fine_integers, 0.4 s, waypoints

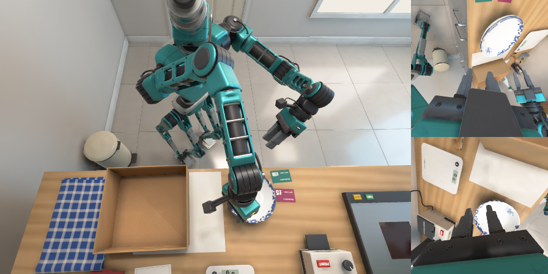R 552 -329 198, 24 -17 -96, -94 21 -27, 32. L 486 -68 198, -10 -65 -75, 61 -64 47, 33. Camera 492 -421 805, -27 31 -91, 72 69 2
55205,-32913,19815,-18690,23807,-4343,3176,48616,-6786,19817,23513,7497,-4103,3275

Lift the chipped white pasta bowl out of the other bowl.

60381,-30211,13606,-22253,20052,-5232,3176,52765,-10228,14794,25118,4945,-480,3276
